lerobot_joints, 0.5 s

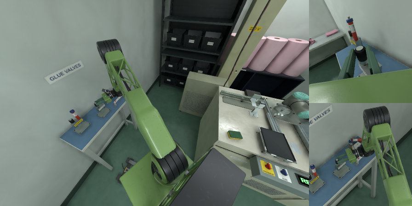R joints 8 60 104 84 83 16, 863 130 170, 8 99 -15, 100 -8 0, 28. Torso joints 816. Base. Camera 0 142 877, 52 -45 -73, -65 -76 0
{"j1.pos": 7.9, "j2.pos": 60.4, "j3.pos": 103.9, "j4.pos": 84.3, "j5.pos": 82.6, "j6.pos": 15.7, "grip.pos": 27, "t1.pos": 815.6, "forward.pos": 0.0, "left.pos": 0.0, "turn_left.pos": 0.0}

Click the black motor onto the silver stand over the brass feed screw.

{"j1.pos": 7.9, "j2.pos": 61.8, "j3.pos": 103.3, "j4.pos": 84.4, "j5.pos": 82.8, "j6.pos": 15.3, "grip.pos": 17, "t1.pos": 815.6, "forward.pos": 0.0, "left.pos": 0.0, "turn_left.pos": 0.0}
